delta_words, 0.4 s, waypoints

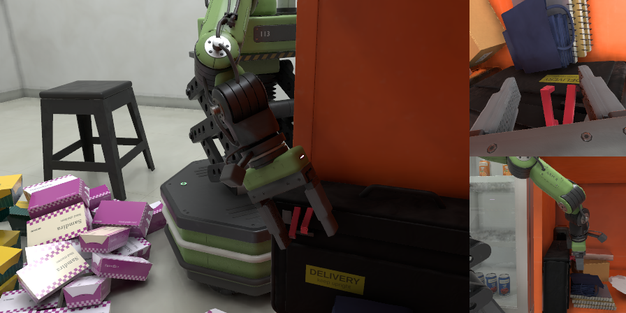R 98 312 489, 42 86 -29, -78 51 37, 71. Camera 538, -1 36 93, 100 3 0

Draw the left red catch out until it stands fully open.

R left 4 up 18 near 11 tipnear 3 cw 2 tipleft 1 close 1
